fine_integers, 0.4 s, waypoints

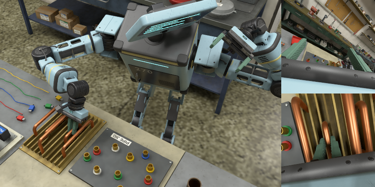R 527 -245 44, 38 -9 -92, -21 -98 1, 15. L 324 317 462, 94 -34 -7, -29 -86 42, 110. Base. Camera 1163 300 1064, -67 -23 -71, -34 94 1
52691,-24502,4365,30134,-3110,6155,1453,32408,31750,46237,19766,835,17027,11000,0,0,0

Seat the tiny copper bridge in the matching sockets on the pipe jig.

52687,-24508,5665,30135,-3101,6151,0,32418,31749,46223,19766,835,17023,11000,3,2,-1
